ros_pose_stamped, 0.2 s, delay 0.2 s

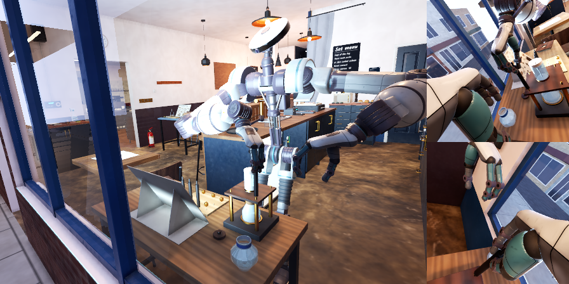R 567 215 1032, 3 4 -100, 64 76 5, 5, tips 22 44 153, 34 70 155, 9 69 154. L 562 431 1051, 13 -23 -96, -47 84 -26, 68, tips 21 -14 153, 34 -102 155, 9 -102 154. Base. Camera 1310 658 1338, -73 -65 -22, -65 76 -6
right_pose: {position: {x: 0.5666, y: 0.2151, z: 1.0316}, orientation: {x: 0.343, y: 0.939, z: 0.023, w: 0.008}}
right_gripper: {position: 0.0051}
right_thumb: {thumb_x: 0.0223, thumb_y: 0.0437, thumb_z: 0.1528}
right_index: {index_x: 0.0340, index_y: 0.0699, index_z: 0.1548}
right_middle: {middle_x: 0.0092, middle_y: 0.0687, middle_z: 0.1541}
left_pose: {position: {x: 0.5624, y: 0.4312, z: 1.0509}, orientation: {x: -0.251, y: 0.959, z: -0.129, w: 0.032}}
left_gripper: {position: 0.0677}
left_thumb: {thumb_x: 0.0213, thumb_y: -0.0140, thumb_z: 0.1532}
left_index: {index_x: 0.0336, index_y: -0.1020, index_z: 0.1546}
left_middle: {middle_x: 0.0087, middle_y: -0.1022, middle_z: 0.1545}
base: {forward: 0.0000, left: 0.0000, turn_left: 0.000}

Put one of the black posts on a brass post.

right_pose: {position: {x: 0.5670, y: 0.2147, z: 1.0237}, orientation: {x: 0.343, y: 0.939, z: 0.024, w: 0.009}}
right_gripper: {position: 0.0000}
right_thumb: {thumb_x: 0.0247, thumb_y: 0.0599, thumb_z: 0.1477}
right_index: {index_x: 0.0315, index_y: 0.0592, index_z: 0.1508}
right_middle: {middle_x: 0.0088, middle_y: 0.0617, middle_z: 0.1511}
left_pose: {position: {x: 0.5623, y: 0.4312, z: 1.0511}, orientation: {x: -0.251, y: 0.959, z: -0.129, w: 0.032}}
left_gripper: {position: 0.0679}
left_thumb: {thumb_x: 0.0213, thumb_y: -0.0141, thumb_z: 0.1533}
left_index: {index_x: 0.0336, index_y: -0.1022, index_z: 0.1546}
base: {forward: -0.0001, left: 0.0000, turn_left: 0.000}
